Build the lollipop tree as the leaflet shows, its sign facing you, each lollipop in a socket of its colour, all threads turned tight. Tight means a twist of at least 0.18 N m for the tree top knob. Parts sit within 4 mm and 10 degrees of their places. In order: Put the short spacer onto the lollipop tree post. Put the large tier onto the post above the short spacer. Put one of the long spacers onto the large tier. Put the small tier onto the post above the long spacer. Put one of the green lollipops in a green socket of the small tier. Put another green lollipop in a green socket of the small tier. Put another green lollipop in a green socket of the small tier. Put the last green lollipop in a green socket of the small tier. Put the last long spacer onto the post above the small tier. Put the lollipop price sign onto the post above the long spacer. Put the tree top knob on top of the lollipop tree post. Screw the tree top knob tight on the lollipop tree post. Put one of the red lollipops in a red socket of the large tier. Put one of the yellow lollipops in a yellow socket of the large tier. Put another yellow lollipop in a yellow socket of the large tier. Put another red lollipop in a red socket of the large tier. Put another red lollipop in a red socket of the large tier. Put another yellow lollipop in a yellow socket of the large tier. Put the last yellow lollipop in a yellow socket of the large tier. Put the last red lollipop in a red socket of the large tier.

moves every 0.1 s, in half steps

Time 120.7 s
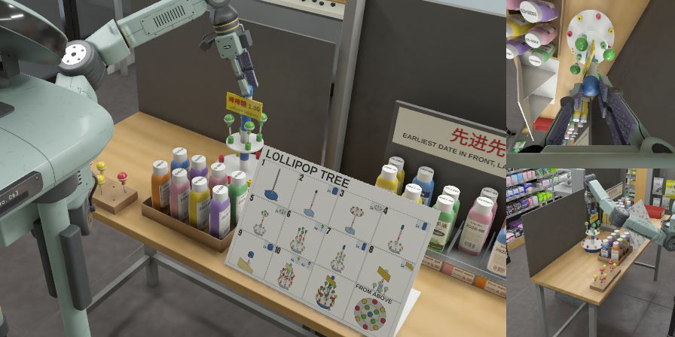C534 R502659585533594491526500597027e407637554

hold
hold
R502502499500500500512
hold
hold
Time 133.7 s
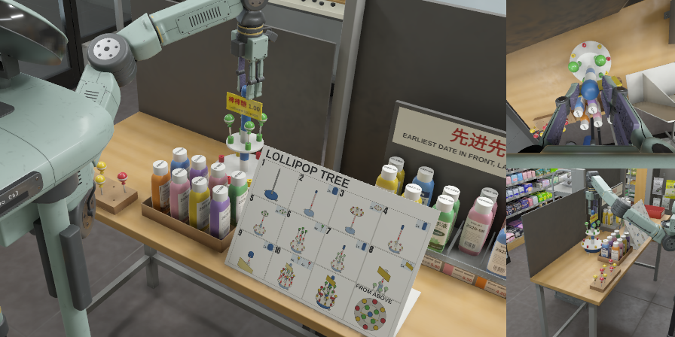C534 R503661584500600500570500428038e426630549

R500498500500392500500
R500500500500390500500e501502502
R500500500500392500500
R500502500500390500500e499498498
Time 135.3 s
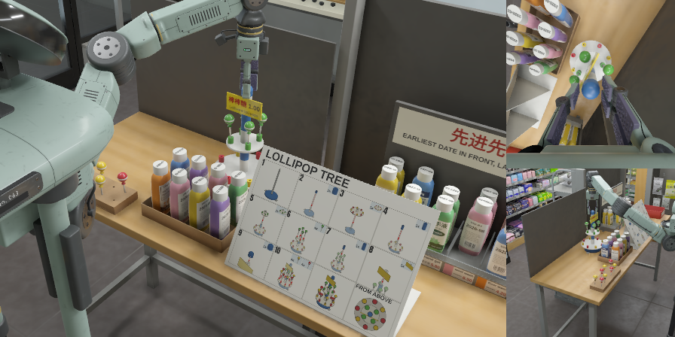C534 R503661584500600500513500599036e426629548

R500500500500518500500
R500500500500554500500
R500500500500588500500
R500500500500602500500
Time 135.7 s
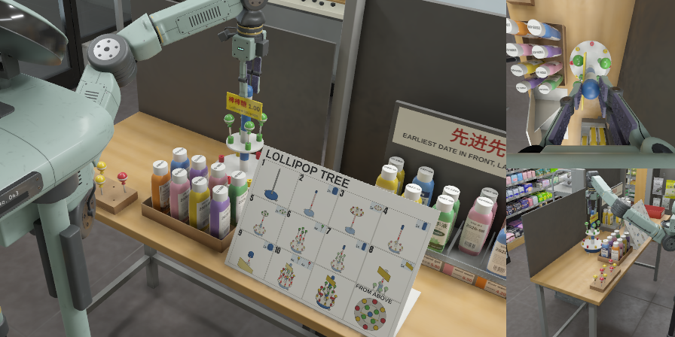C534 R503661584500600500557500582028e426631549

R500500500500606500500
R500500500500608500500
R500500500500608500500
R500500500500606500500
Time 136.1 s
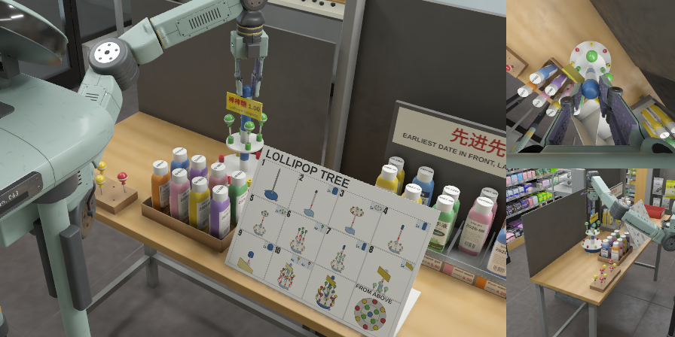C534 R503661584500600500599500514027e426634551

R500500500500608500500
R502500499500608500500
R503500501498606501500
R503500501498606501500
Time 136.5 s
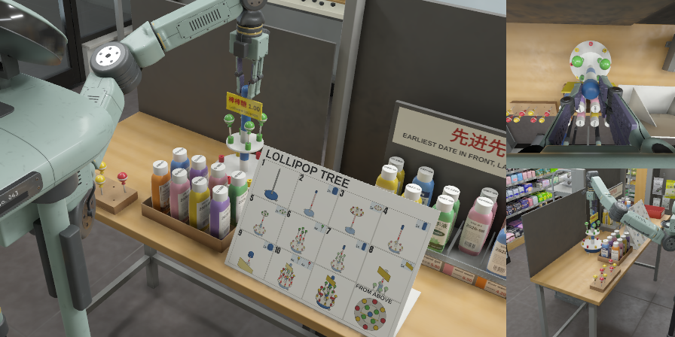C534 R503661584500600500579500438027e427637552

R502500499500608500500
R502500499500610500500
R502500499500610500500
R502500499500608500500
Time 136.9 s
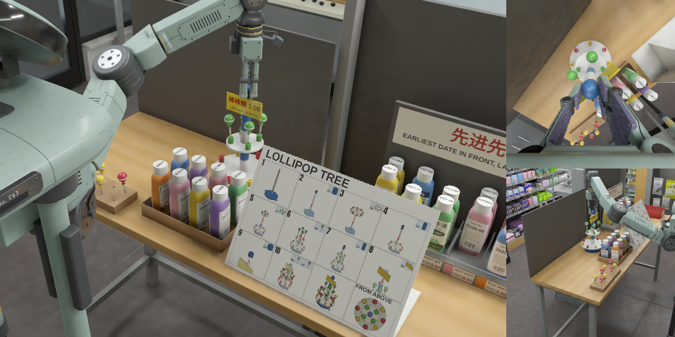C534 R503661584500600500509500400027e428639553

R502500499500608500500
R502500499500610500500
R502500499500606500500e500500500
R502498499500606500500
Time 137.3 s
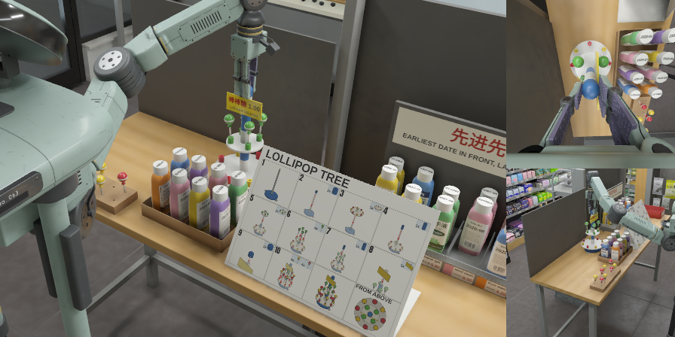C534 R503661585500600500432500426027e428640554

R502498499500610500500
R502498499500608500500e500498500
R502498499500606500500
R502498499498606501500e503498497
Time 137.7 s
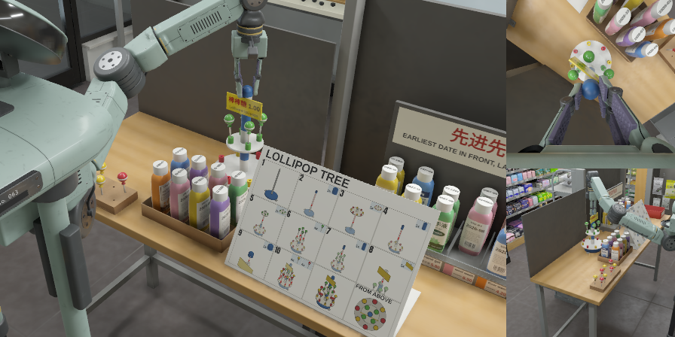C534 R503661585500600500400500499027e428641554

R501498497498606501500
R501498497500608500500e501496497
R501498497500604500511
R501498497500562500500
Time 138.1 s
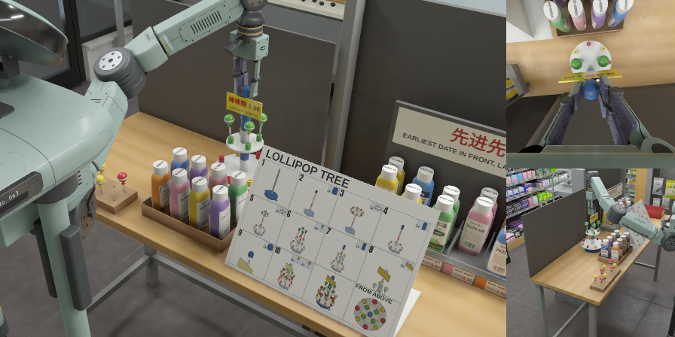C534 R503661584500600500427500568031e428640554

R500498500500522500500
hold
R500502500500492500500
R500502500500452500500
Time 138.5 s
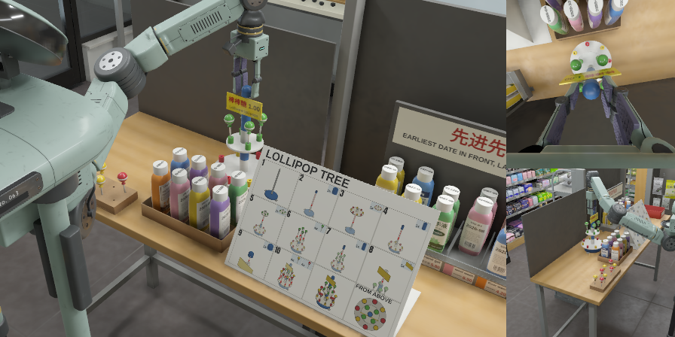C534 R503661584500600500425500566038e429641554

R500500500500412500500
R500498500500394500500
R500500500500392500500
R500500500500392500500
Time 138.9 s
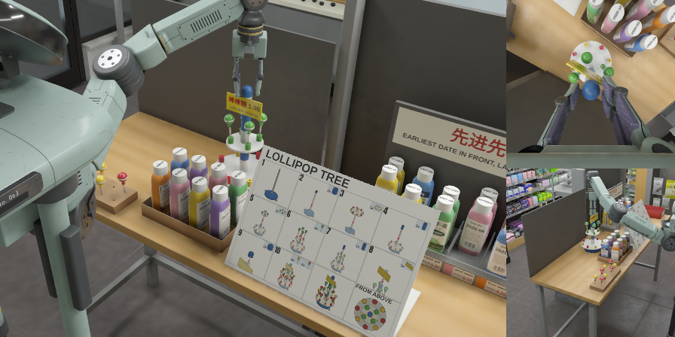C534 R503661584500600500400500493038e428639553

R500500500500392500500
R500500500500392500500
R500500500500392500500e494480491
R500500500500392500500
